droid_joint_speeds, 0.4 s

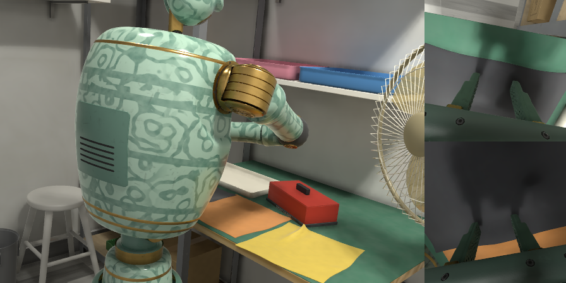R joints 76 1 -100 96 -145 99 -8, 344 69 23, -1 1 -100, 97 -22 -1, 50. L joints 61 57 -81 121 89 -95 -10, 380 243 22, 0 -1 -100, 98 -22 0, 50. Torso joints 281. Base. Camera -775 -789 519, 78 58 -22, 61 -79 8

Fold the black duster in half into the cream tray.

[-0.02, 0.00, -0.01, -0.01, -0.01, -0.01, 0.00, 0.55, -0.01, -0.01, 0.00, -0.02, -0.02, 0.01, -0.01, 0.54, 0.000, 0.000, 0.000, 0.000]
